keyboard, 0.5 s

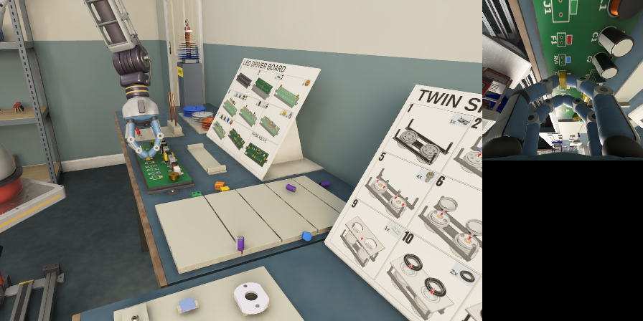R -255 298 807, 16 93 -34, 92 -1 40, 4, tips 18 -10 146, 18 10 146, -18 5 145, -18 -5 145. Base. Camera 339, 0 37 93, 100 0 0

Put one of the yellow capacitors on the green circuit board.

> z5 thumb 0 -15 6 index 0 22 9 middle 0 22 10 ring 0 -21 10
